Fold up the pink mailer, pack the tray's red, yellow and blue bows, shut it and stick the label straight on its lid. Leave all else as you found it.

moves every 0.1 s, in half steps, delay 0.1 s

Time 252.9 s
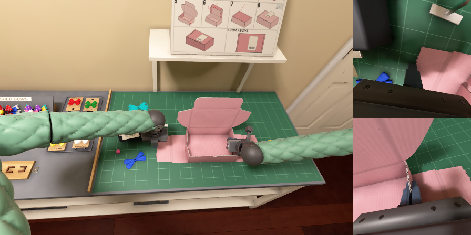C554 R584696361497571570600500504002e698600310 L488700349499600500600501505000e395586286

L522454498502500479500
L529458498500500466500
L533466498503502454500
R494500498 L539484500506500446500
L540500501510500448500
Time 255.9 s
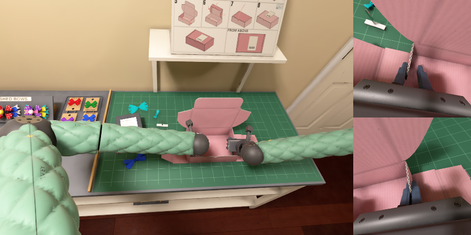C554 R584696361497571570600500504002e697600310 L528697356498585553600500504027e415604299

L479488498500500500500
L484488498e492486499
L498492499504500500500
L509494499508500501478
L510496497508500501500
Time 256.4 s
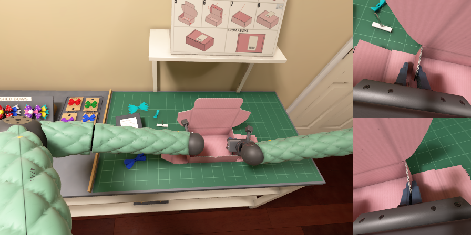C554 R584696361497571570600500504002e697600310 L525695356498584555600500505011e413603298

L504492500508500501500
L503492499
L503494499506500500500
hold
hold
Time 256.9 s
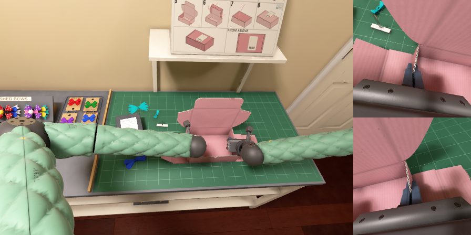C554 R583696360496571571600501505002e697600310 L526695356497582557600500505002e414604298

L501496498504500500520
hold
hold
hold
hold
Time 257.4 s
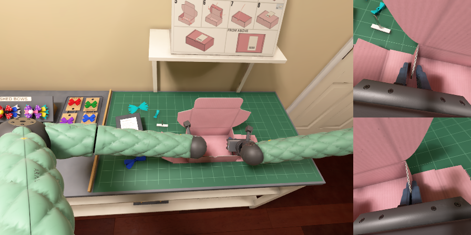C554 R584696361497571570600500504002e697600310 L526695356497581558600500505022e413604298

hold
hold
L501472496
L500430494500500500489e492466510
L491420490492500499500e482450508
L480440486479498498486
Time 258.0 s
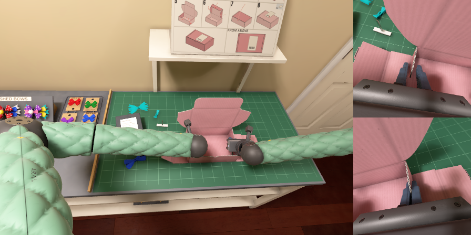C554 R584696361497571570600500504002e697600310 L526686355497581558600500504022e411598298

L456462481462498498500
L430464475446498496494
L407474470442500495500e442436462
L392488473445500492500e438448450
L391512477457500490500e441470443
